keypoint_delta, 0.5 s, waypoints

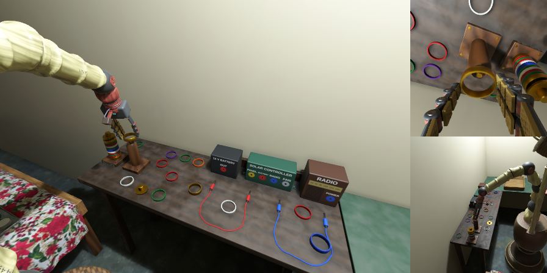R -355 433 727, 0 94 34, -100 0 1, 59. Camera 630, -1 53 85, 100 1 0

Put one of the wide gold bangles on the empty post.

R496588500495500501504500501
